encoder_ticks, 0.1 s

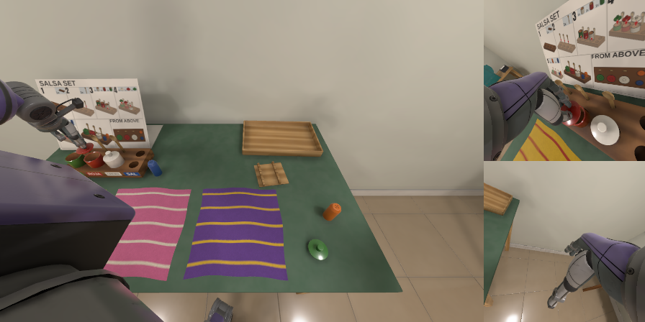R joints 79 90 -41 106 -96 71 -163, 458 -440 313, 0 0 -100, 100 0 0, 96, tips 15 -12 123, 21 106 124, 4 106 125, -13 107 122. L joints 48 111 -69 84 73 -37 80, 246 744 151, 0 -1 -100, -18 -98 1, 7, tips 15 -33 124, 23 -54 125, 7 -56 126, -10 -43 55. Torso joints 469. Base. Head 28 48. Camera 137 37 536, 59 31 -74, 47 -88 0
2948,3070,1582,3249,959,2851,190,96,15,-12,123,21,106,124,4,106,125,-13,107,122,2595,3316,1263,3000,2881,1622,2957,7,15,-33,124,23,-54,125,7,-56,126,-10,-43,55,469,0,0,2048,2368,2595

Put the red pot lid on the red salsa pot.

2948,3071,1582,3248,959,2850,189,96,15,-12,123,21,106,124,4,106,125,-13,107,122,2586,3275,1239,2965,2845,1652,2989,0,15,-43,121,23,-50,124,6,-49,123,-10,-43,55,469,0,0,2048,2368,2595
